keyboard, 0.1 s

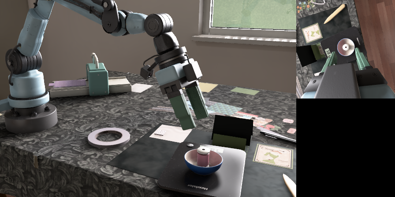R 99 248 618, 36 90 -23, -54 0 -84, 60. Camera 387, 0 31 95, 100 1 0

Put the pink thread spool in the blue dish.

-
